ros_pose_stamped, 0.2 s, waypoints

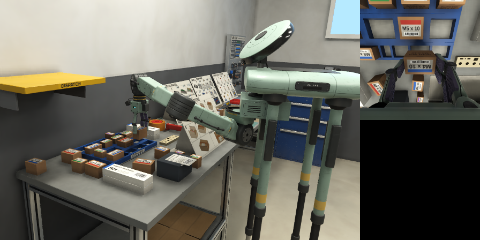R 712 -22 123, -1 0 -100, -32 -95 0, 65. Base. Camera 265 1306 553, 17 -95 -26, -98 -19 4
pose: {position: {x: 0.7123, y: -0.0217, z: 0.1230}, orientation: {x: -0.987, y: 0.161, z: 0.004, w: 0.002}}
gripper: {position: 0.0654}
base: {forward: 0.0000, left: 0.0000, turn_left: 0.000}

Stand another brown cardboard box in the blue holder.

pose: {position: {x: 0.7126, y: -0.0226, z: 0.1129}, orientation: {x: -0.987, y: 0.161, z: 0.001, w: -0.001}}
gripper: {position: 0.0575}
base: {forward: -0.0001, left: -0.0001, turn_left: 0.000}
